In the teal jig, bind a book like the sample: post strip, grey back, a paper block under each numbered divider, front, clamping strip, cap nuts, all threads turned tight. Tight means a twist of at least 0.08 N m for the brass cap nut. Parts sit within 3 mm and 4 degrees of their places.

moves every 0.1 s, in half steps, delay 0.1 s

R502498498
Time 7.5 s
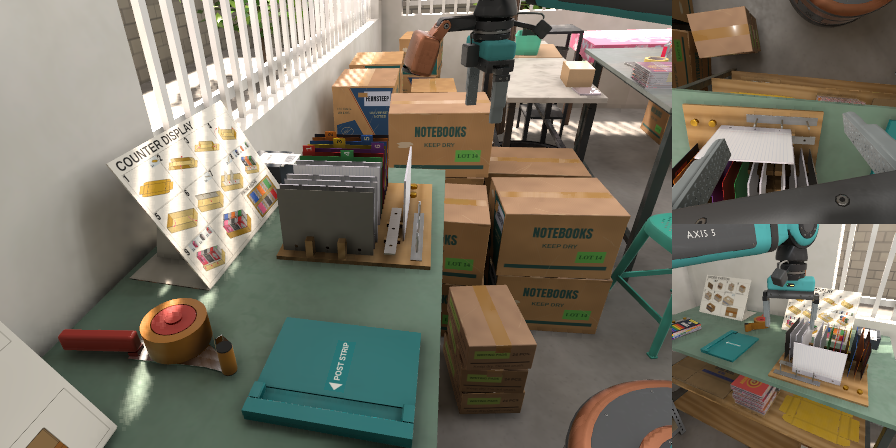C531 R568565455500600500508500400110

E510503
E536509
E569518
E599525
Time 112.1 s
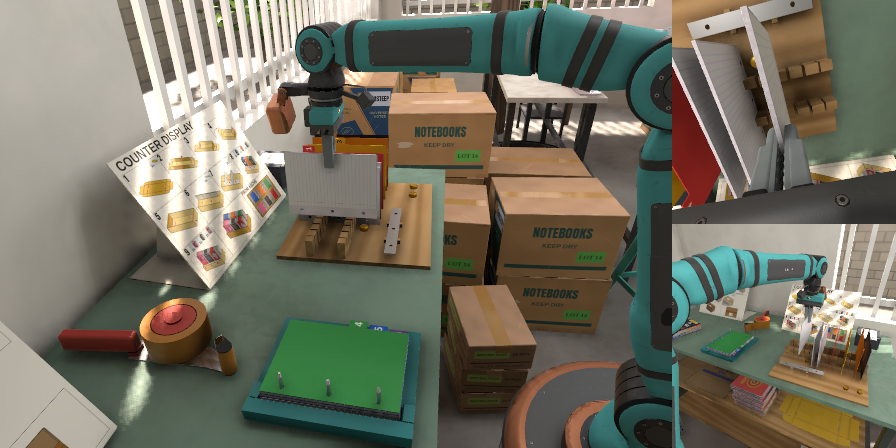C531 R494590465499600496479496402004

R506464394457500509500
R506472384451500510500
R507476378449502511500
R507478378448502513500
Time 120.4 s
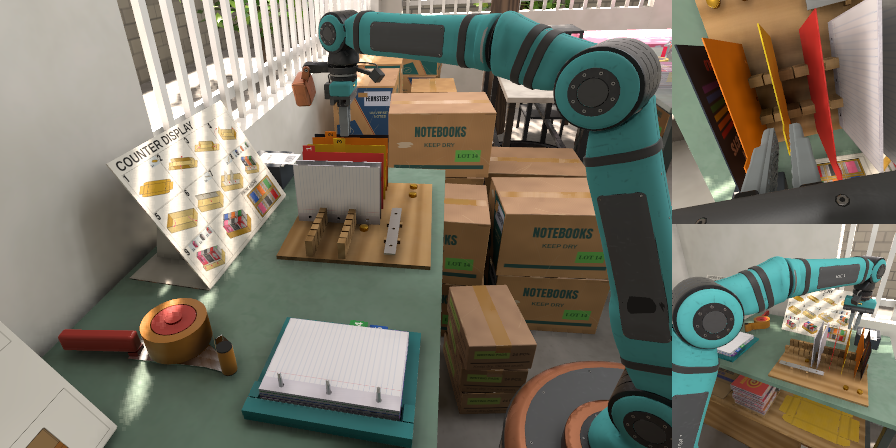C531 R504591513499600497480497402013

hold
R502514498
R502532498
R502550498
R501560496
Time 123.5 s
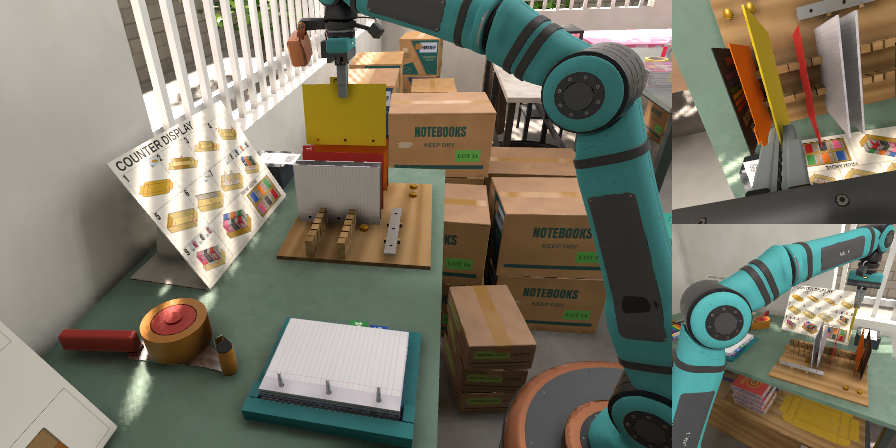C531 R503566512499600496479496402001

R497484390473500506500
R496512368465500510500
R495530354461500510500
R496538347459502509500
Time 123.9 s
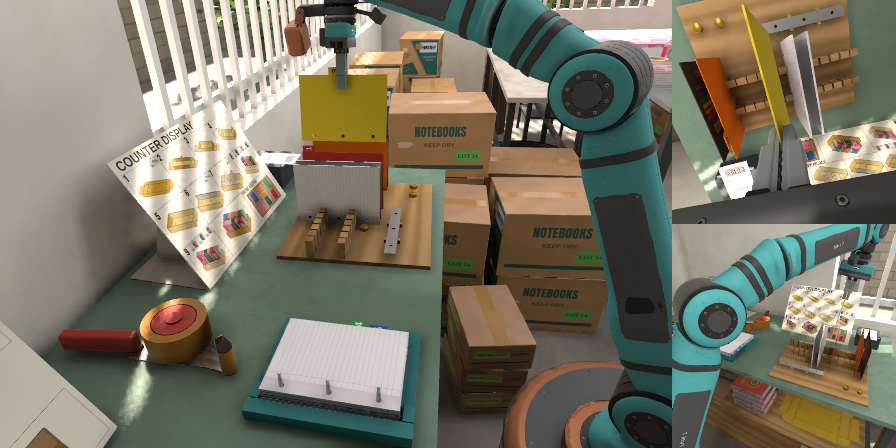C531 R502561497496599484479483404001

R495540344459502509500
R495542344459502509500
R496542343459502511500
R497542345457500511500
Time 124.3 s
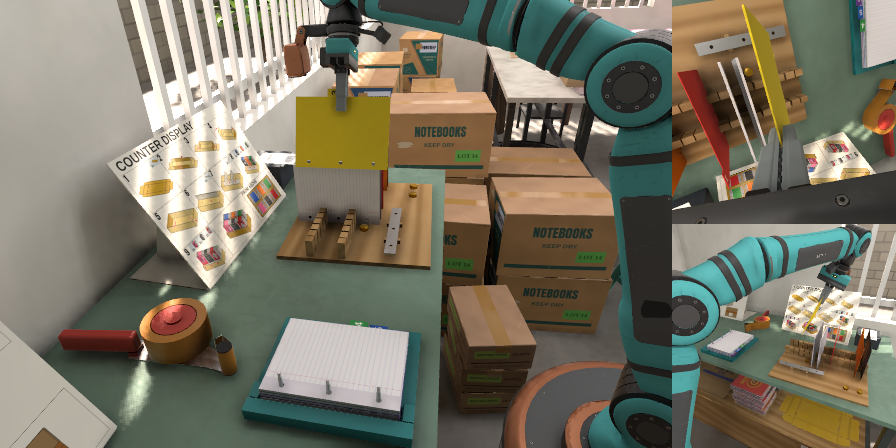C531 R501567474492593463480463409001

R496546345457500510500
R495548349459500509500
R494554352459502509500
R495560356461502509500
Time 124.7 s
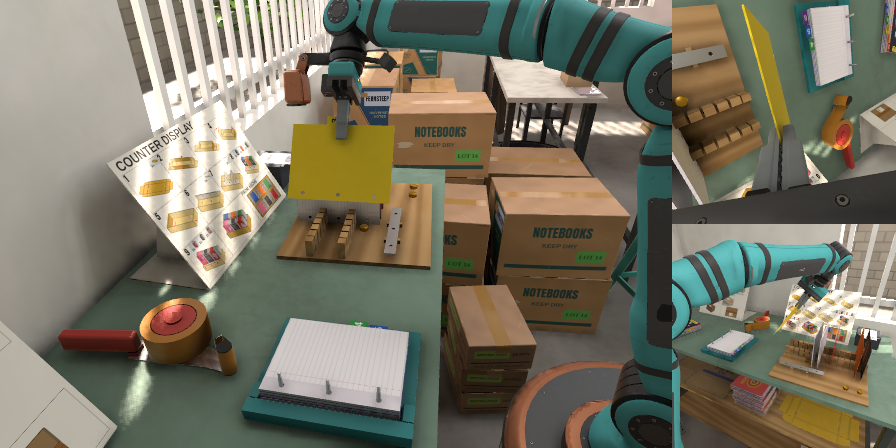C531 R500575448487580442483441421001

R496566360461502509500
R496570362463502508500
R496572364463502510500
R495574364463502510500
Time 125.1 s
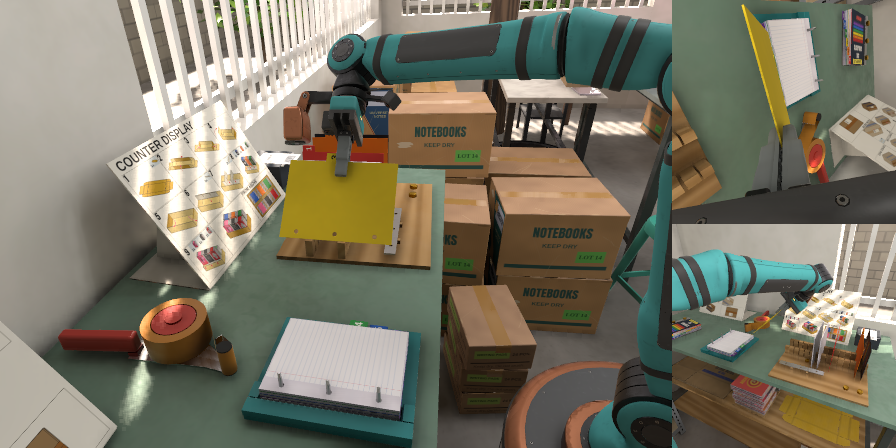C531 R499586426483566427485425435001

R498574365463502508500
R498574365463502508500
R496574367463500509500
R496574367465500508500
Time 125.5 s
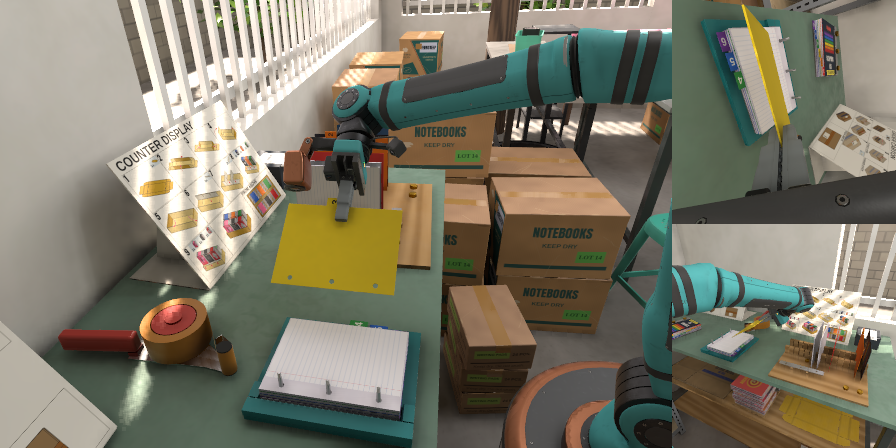C531 R498596408480552417488415449001

R497570373465502508500
R497566380467502508500
R499558398471502507500
R499548416477502506500
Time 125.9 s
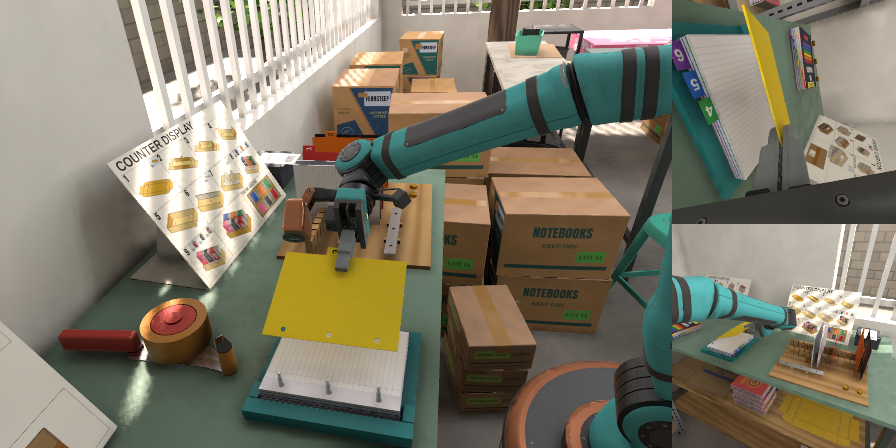C531 R497607388478535409492406466001

R499530445
R501516469492500502500
hold
hold
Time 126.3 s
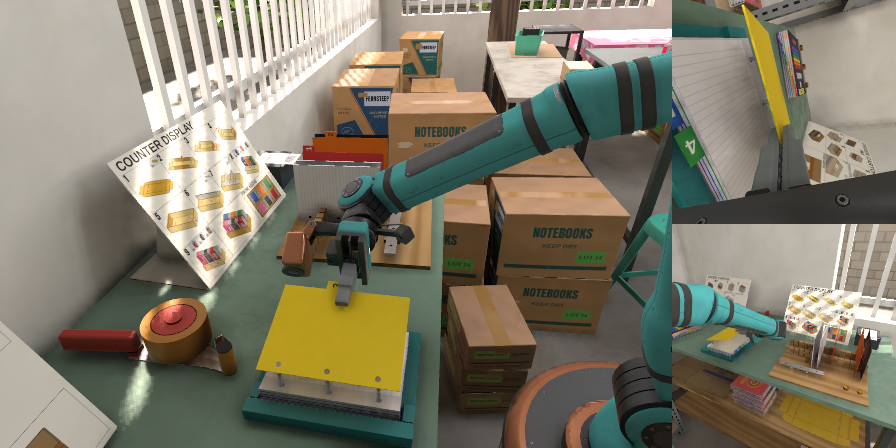C531 R497613378477525406494403476001

hold
hold
R502502500
R501506498
R501512498
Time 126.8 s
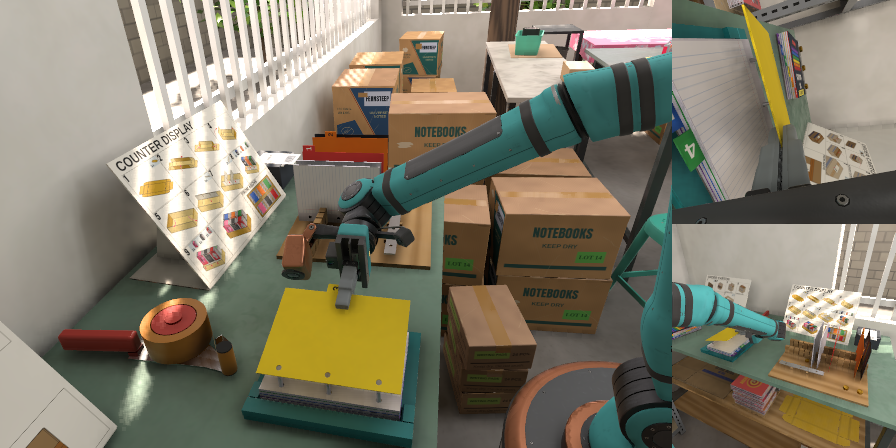C531 R497614377477524406494403476001

R501518498
R501522498
R501526498
R502526500
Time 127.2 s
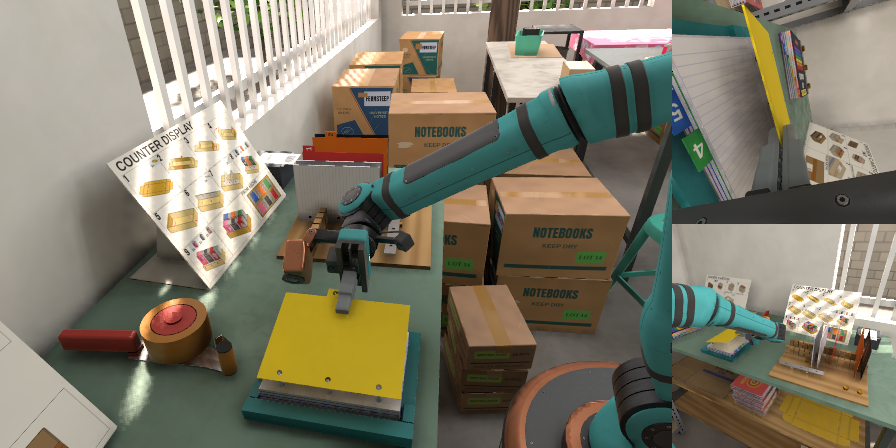C531 R497616377477524406494403476001

R502524500
R502516500
hold
hold
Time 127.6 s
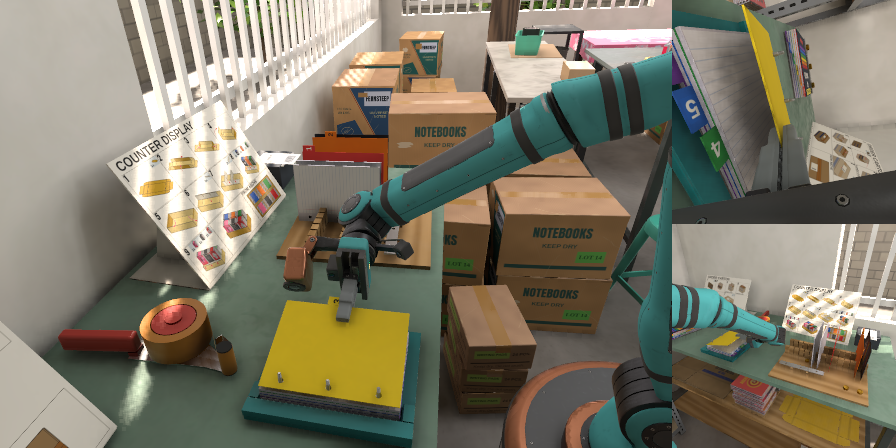C531 R497620377477524406494403476001

hold
hold
R501498498500500500534
hold
hold
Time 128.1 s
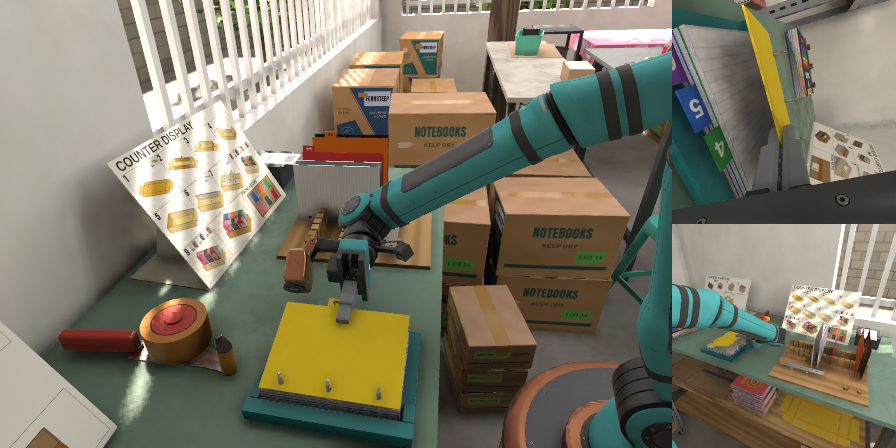C531 R497621377477524406494403476001

hold
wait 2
R503498503504500501500
R505498511510500500500
R508498523518500498500
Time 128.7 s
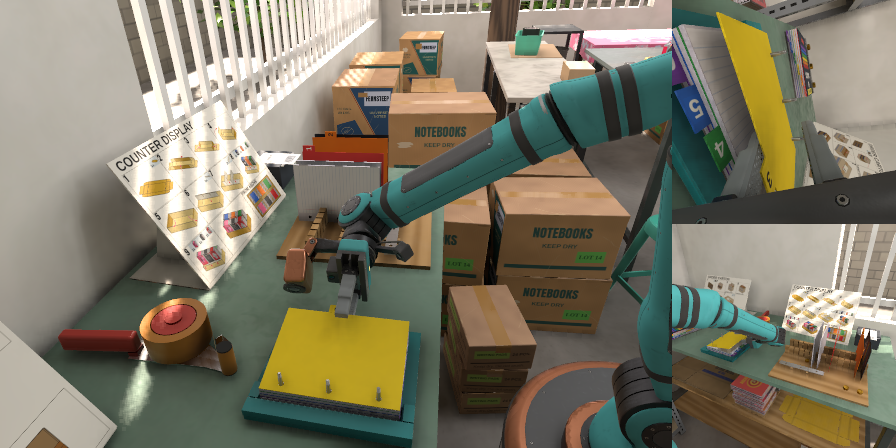C531 R497621377477525406494403476035

R511500530523500494500
R513500536529500493500
R512500540531500493500
R512500540531500493500
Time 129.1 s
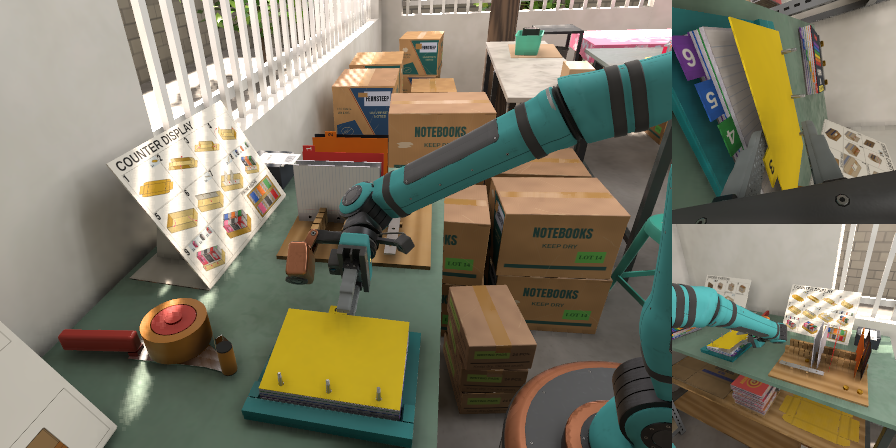C531 R498621381478535409492406466035

R511500537529500493500
R507496539525500494478
R505488546523500494500
R501480566525500494500
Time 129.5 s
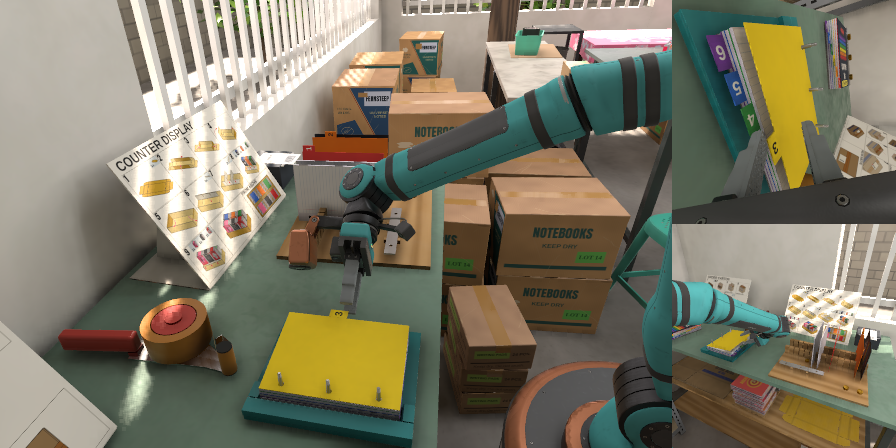C531 R499622387480549415489413452030

R501470588532500494500
R499462609537500493500
R499456626541498492500
R497452634543498490500
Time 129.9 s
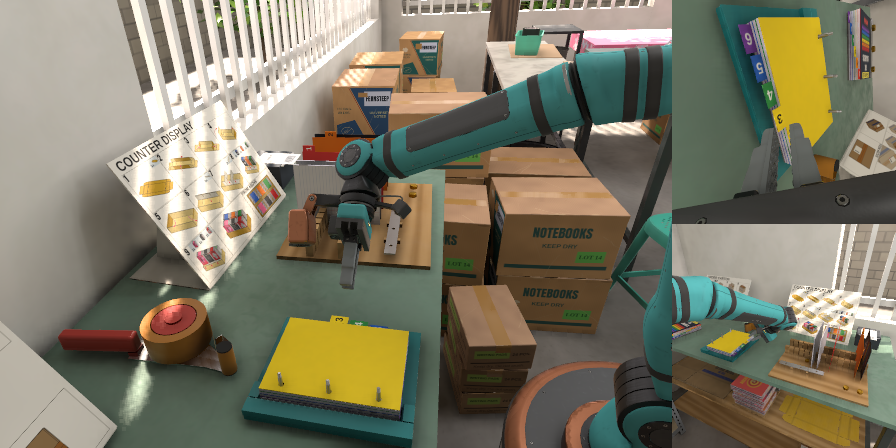C531 R499617402482564426485423437013

R496450641545498490500
R496450645547500489500
R498450646547500489500
R498448646547500489500
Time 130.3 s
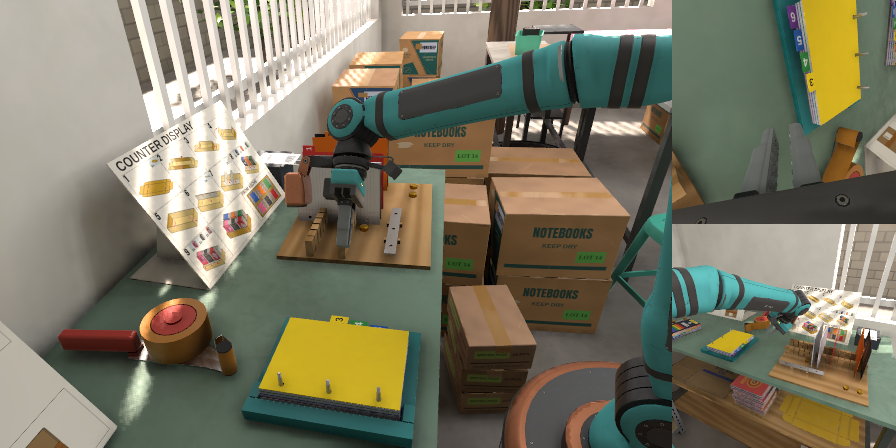C531 R498611421486579440483438423013

R499446646547498489500
R499446646549498489500
R498446644549498489500
R497446644547498490500
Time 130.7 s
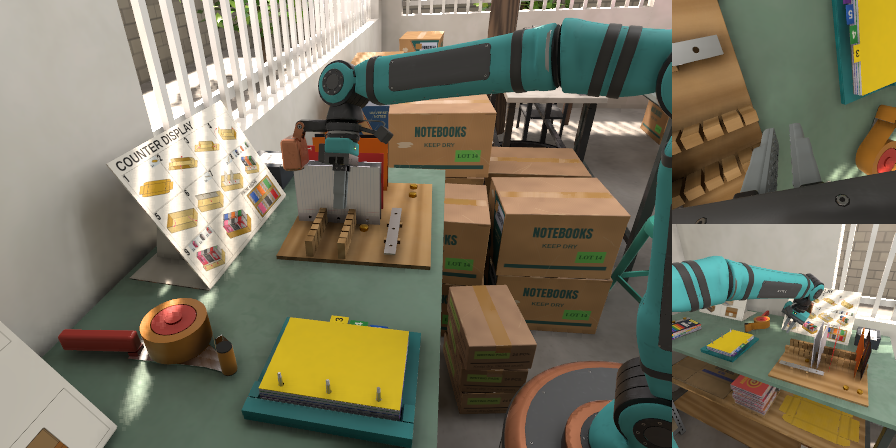C531 R498603444491592461480460411013

R497446644547498490500
R497456636543498491500
R500468621539500492500
R500484596531500493500
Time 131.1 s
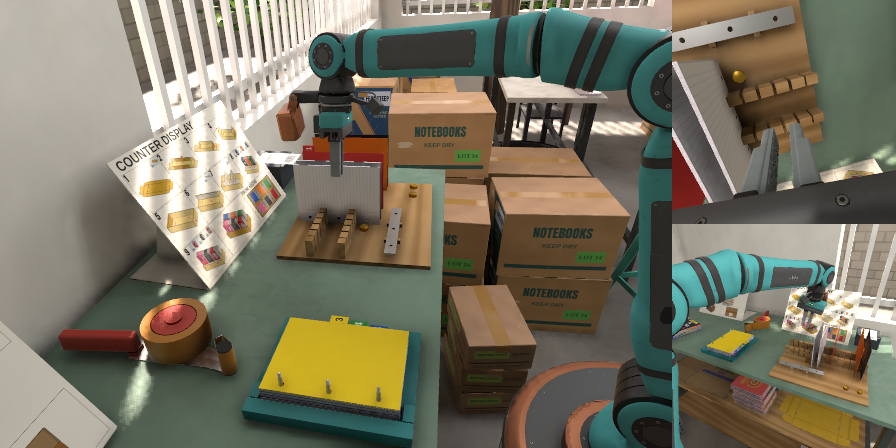C531 R497595466496599484479484404013

R501500569523500495500
R501506543516498497500
R501508522
hold
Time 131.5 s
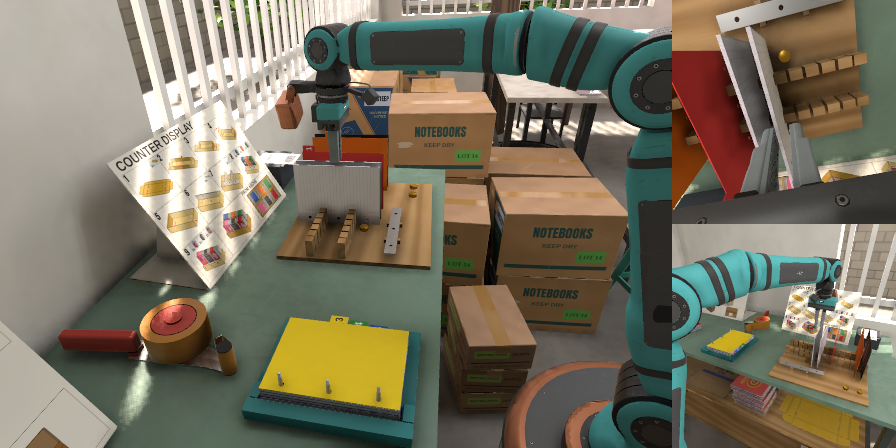C531 R497594479499600498479498402013

R502500502502500500500
hold
hold
R502510498
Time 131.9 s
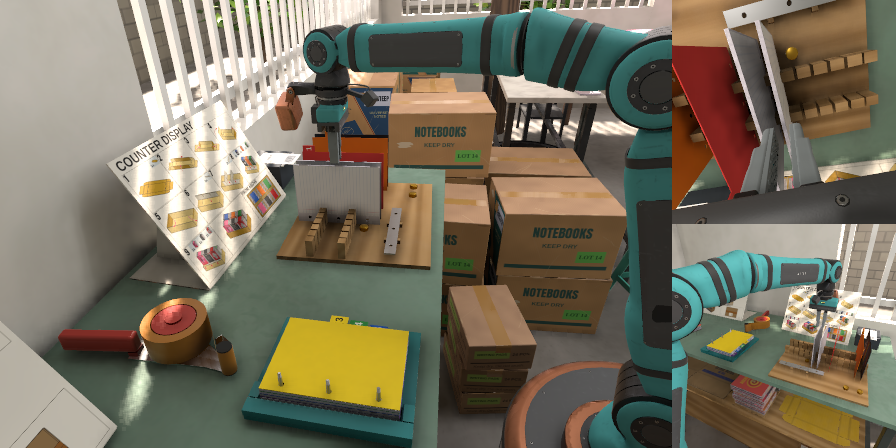C531 R497595480500600500479500402013

R502524498
R502536498
R500540498
R502540498
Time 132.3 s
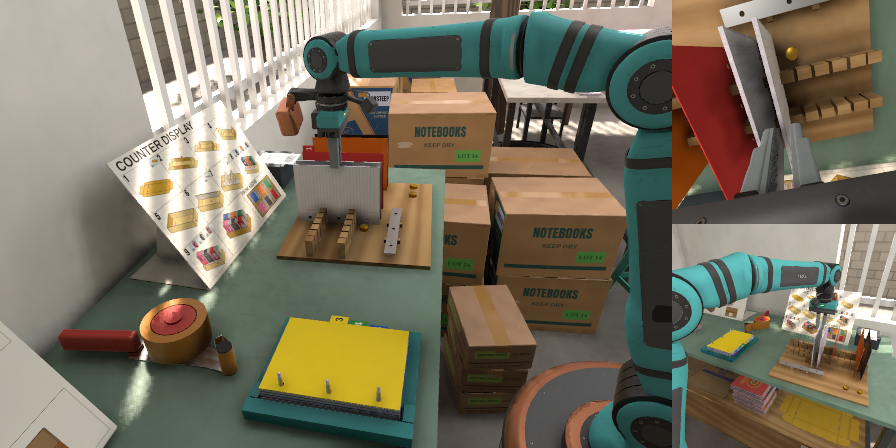C531 R497599480500600500479500402013

R502538498
R502526498
hold
hold
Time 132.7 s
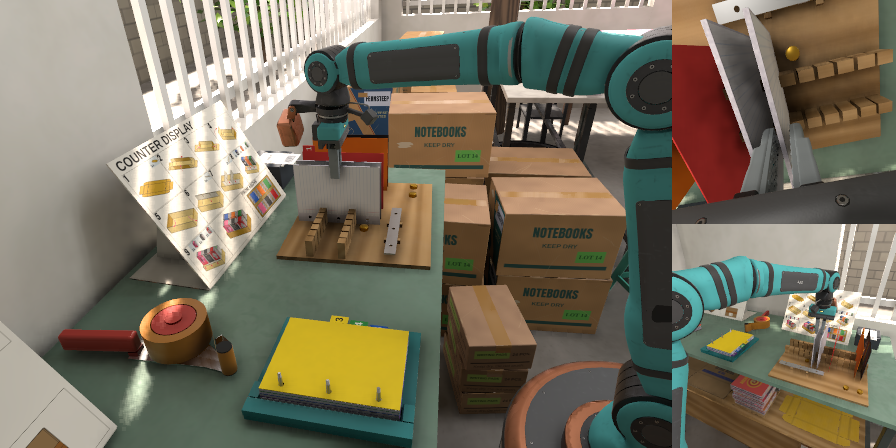C531 R497605480500600500479500402013

R502498500500500500487
hold
hold
hold
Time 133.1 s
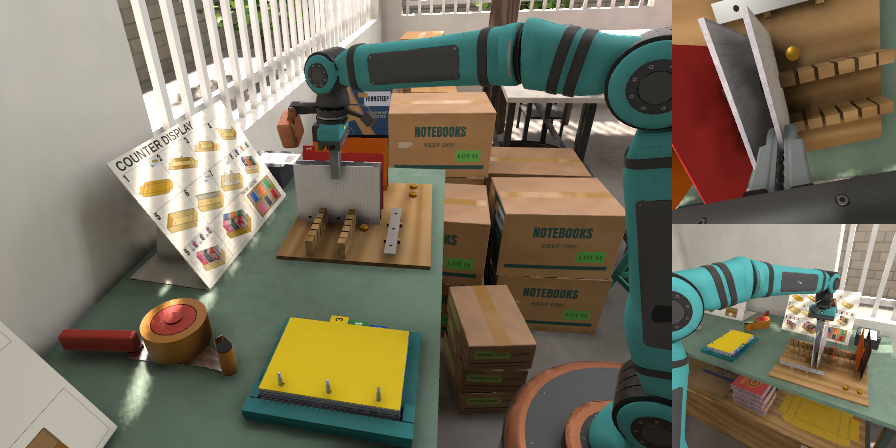C531 R497605480500600500479500402004

R502494498
R502480498
R502458498
R504428497
R503404495
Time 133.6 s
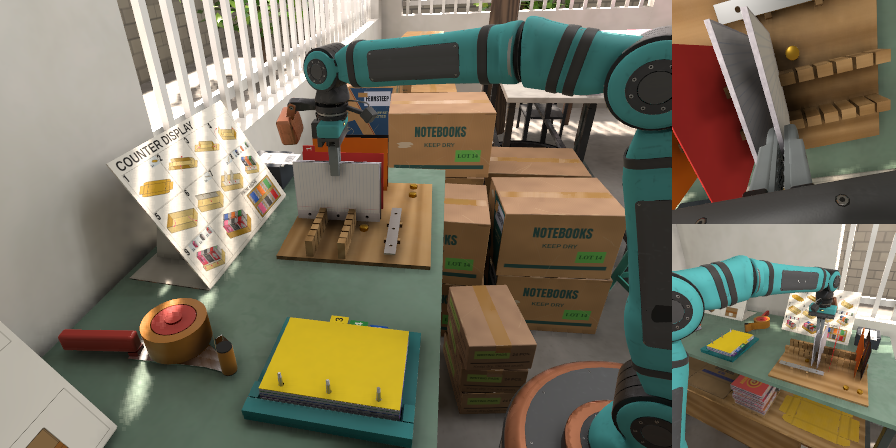C531 R497602480500600500479500402004

R504390489496500501500
R501392477492500502500
R503414454484500503500
R502444432477500505500
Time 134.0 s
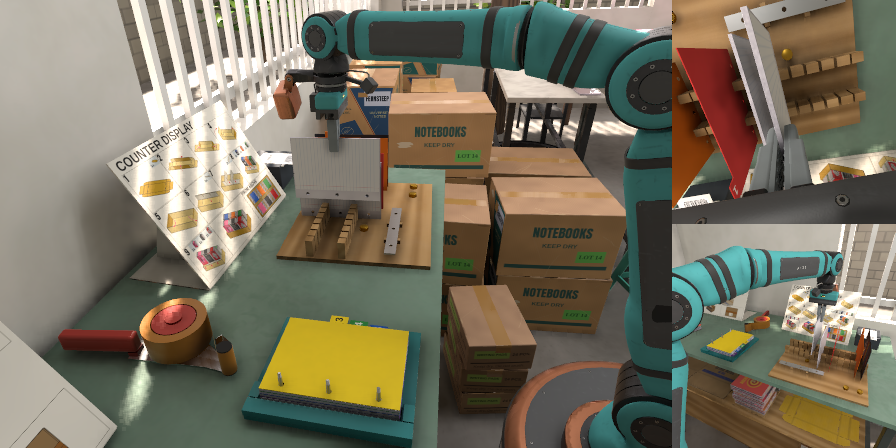C531 R497587479499600498479498402004

R502480403465502507500
R502510383457502511500
R503530369451502512500
R503538362450502513500
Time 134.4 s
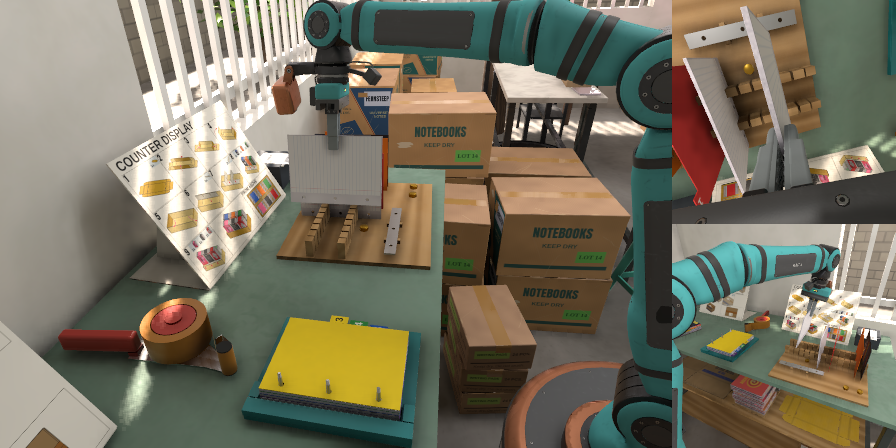C531 R497584464496598480479480404004

R502540358447500511500
R502542358447500512500
R502542358447500512500
R502542358447502511500
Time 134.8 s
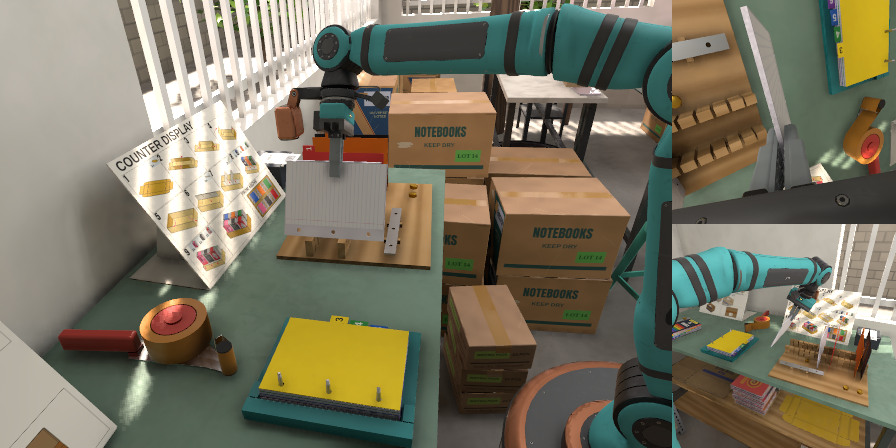C531 R497590443490589455481454413004

R502540360447502511500
R502538360447502511500
R504538362447502512500
R504538362447502512500
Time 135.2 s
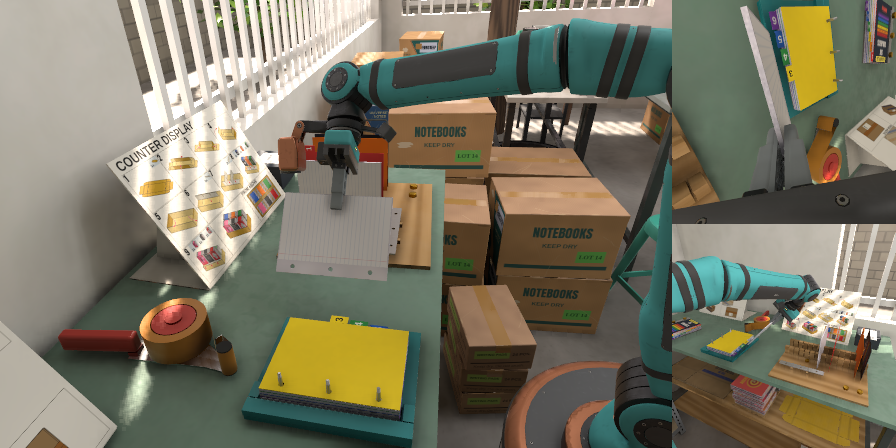C531 R496597422485572433484431429004

R504538364447502512500
R504538364447502512500
R502538364447502512500
R503540370447502512500
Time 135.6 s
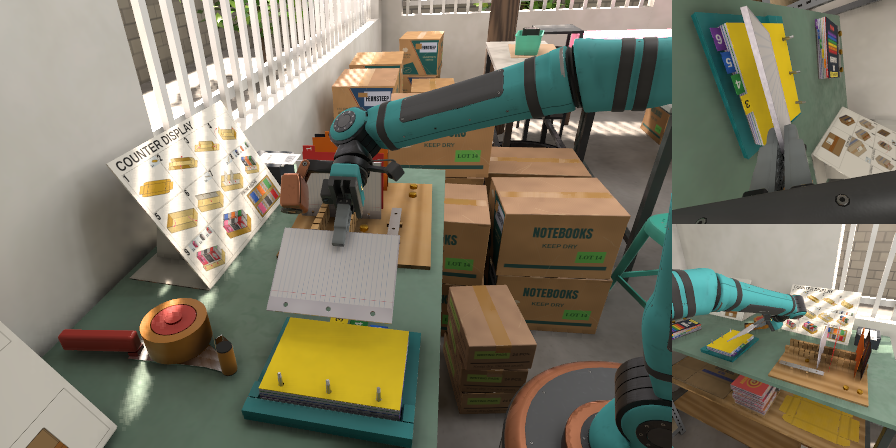C531 R497603401480550416489413451004

R503542380453502511500
R505546398459502509500
R504548421469502507500
R504544446479502505500
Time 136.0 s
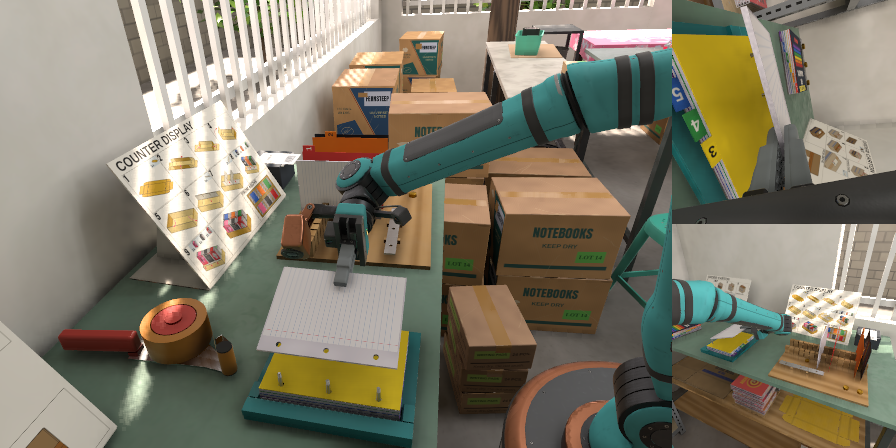C531 R497609383478527406494404474004

R503532469
R503516485494500501500
hold
R503500497
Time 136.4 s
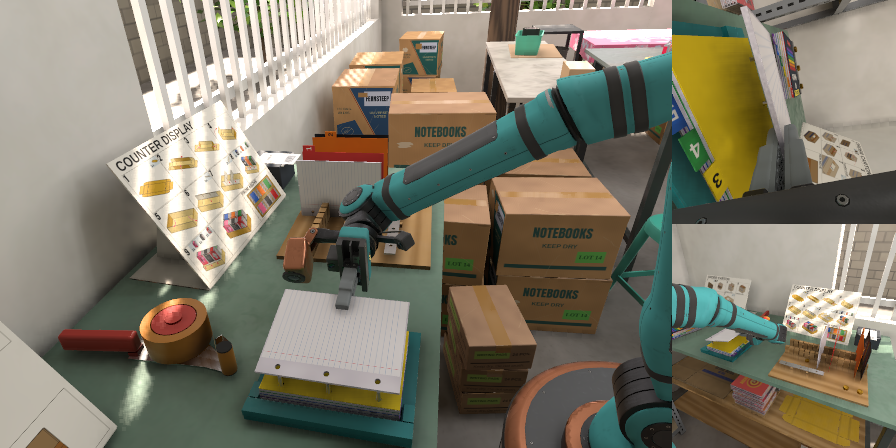C531 R497615378477520405495402481004

hold
hold
R501502498
R501506498
R501512498
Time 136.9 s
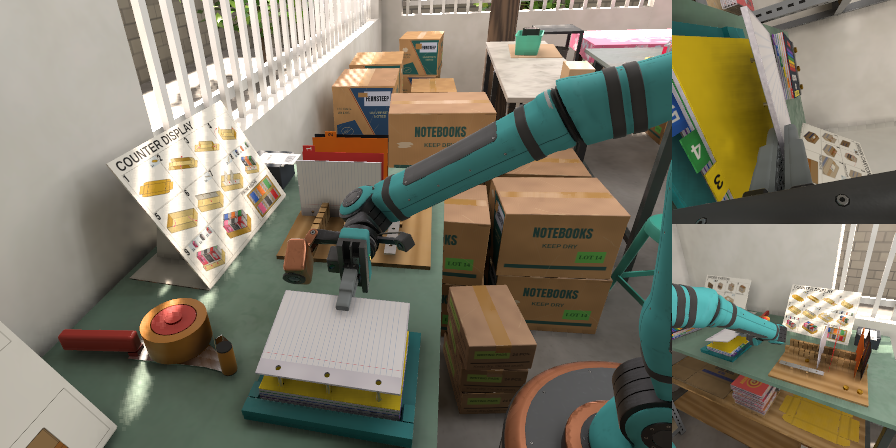C531 R497615378477519405495402481004

R501516498498500500500
R502520500
R502524500
R502524500
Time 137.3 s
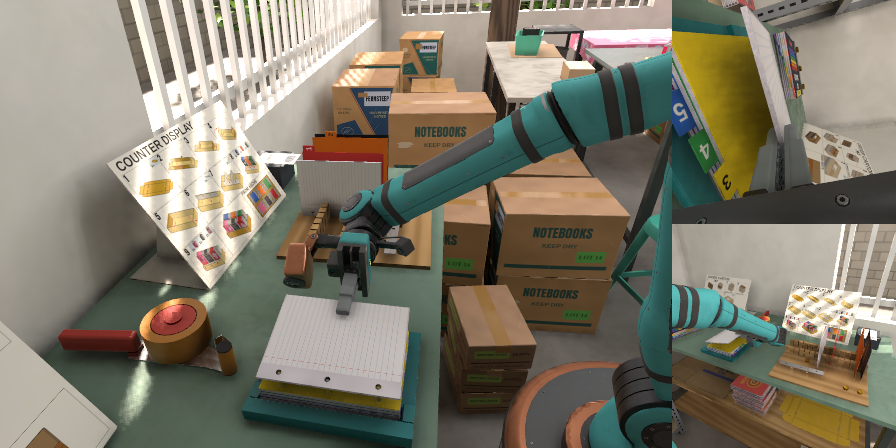C531 R497617377477519405496402482004

R501522498
R501514498
hold
hold
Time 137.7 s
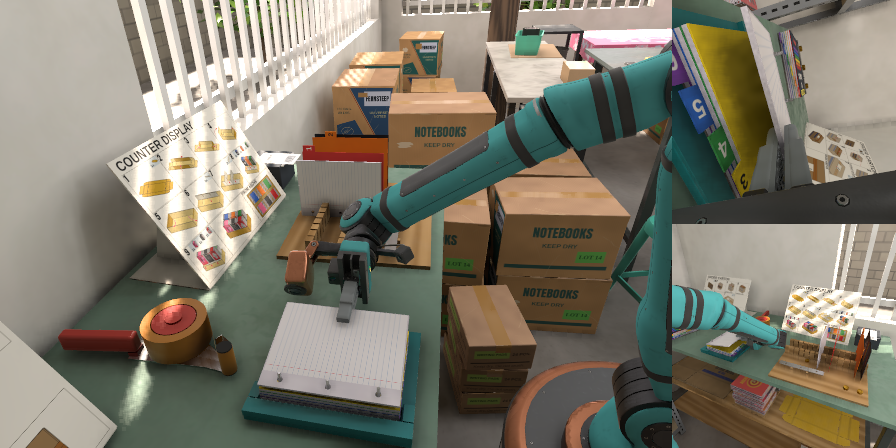C531 R497621377477519405496402482004

hold
hold
R502498500500500500521
hold
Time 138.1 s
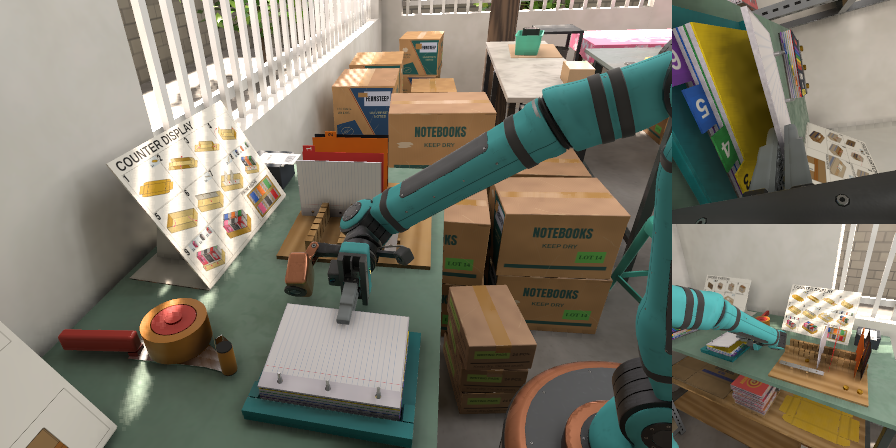C531 R497622377477519405495402482004

hold
hold
R502498501504500499500
R504498507510500498500
R505498513518500498500
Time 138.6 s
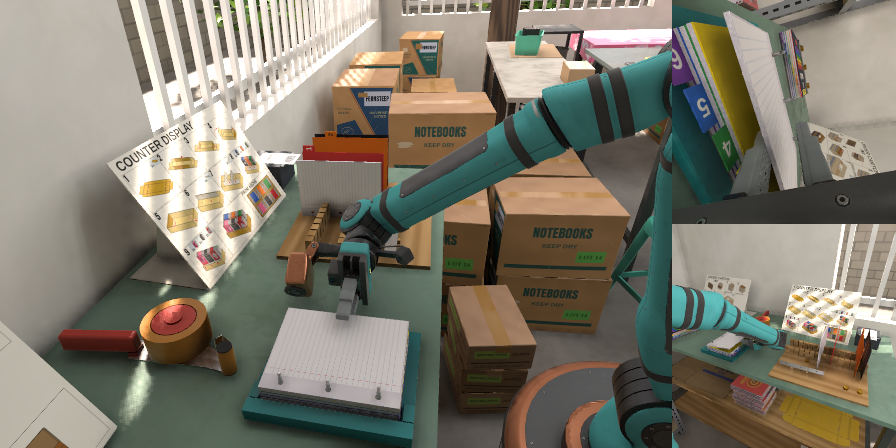C531 R497622378477520405495402481025

R507498521526500496500
R508498525530500495500
R508500527533500492500
R508500527531500493500
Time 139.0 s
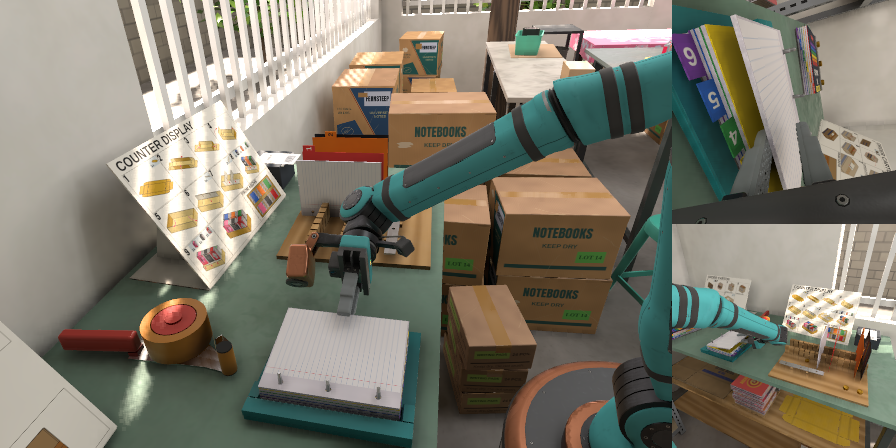C531 R498622381478532408493405469025

R508500523529500493500
R507492529523500494488
R508482541519500495500
R507466562519500495500
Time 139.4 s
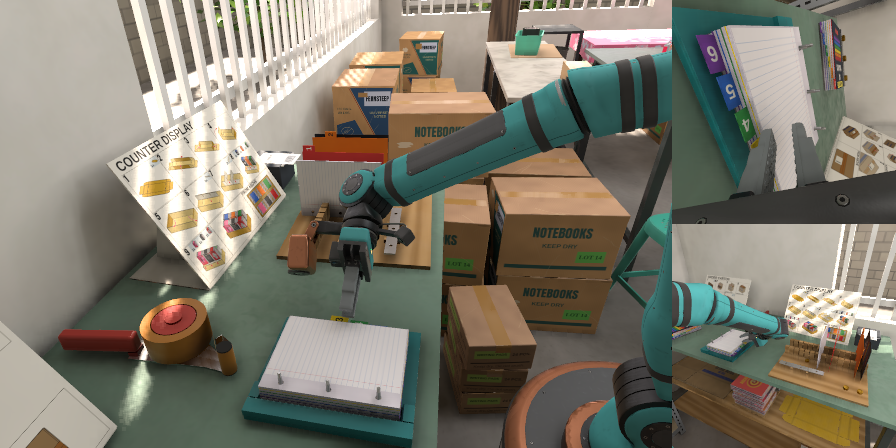C531 R499622385479546414489411455012

R506452585521500495500
R507440605523498494500
R508432619526498496500
R508428628528498495500
